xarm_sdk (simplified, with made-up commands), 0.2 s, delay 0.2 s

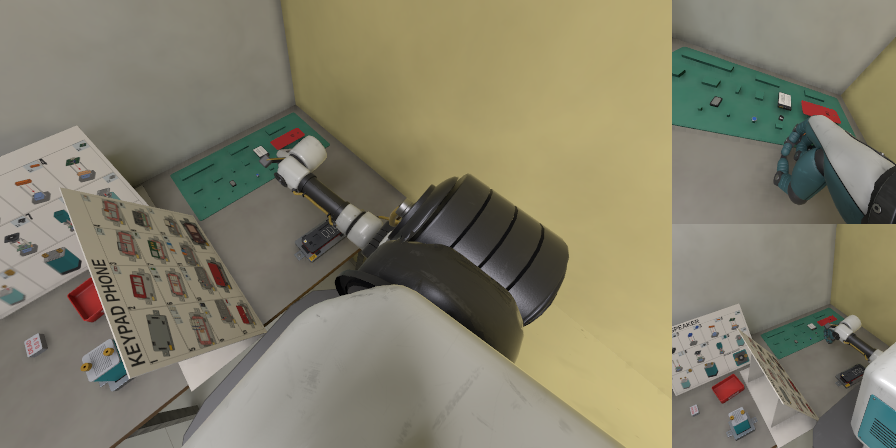R 519 -370 19, 14 21 -97, 89 -46 3, 0, tips 17 35 106, 19 55 108, 6 44 67, -10 41 59, -22 41 54. Base. Head -50 60. Camera 34 -56 684, 32 -38 -87, -76 -64 0
arm.set_servo_cartesian([518.6, -369.6, 18.9, 178.3, -14.6, 62.9])
arm.set_gripper_position(0)
arm.move_thumb(17.5, 35.4, 106.5)
arm.move_index(19.2, 54.7, 107.7)
arm.move_middle(6.2, 43.6, 67.1)
arm.move_ring(-9.7, 41.0, 59.5)
arm.move_little(-21.6, 40.6, 53.8)
base.move(0.0, 0.0, 0.0)
head.move(-49.9, 60.0)

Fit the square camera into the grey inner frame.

arm.set_servo_cartesian([570.6, -366.9, 17.6, 178.6, -0.5, 71.3])
arm.move_thumb(17.6, 38.4, 105.2)
arm.move_index(18.8, 52.1, 106.6)
arm.move_middle(6.1, 43.6, 67.0)
arm.move_ring(-9.8, 41.1, 59.4)
arm.move_little(-21.1, 40.4, 54.3)
head.move(-49.9, 59.9)
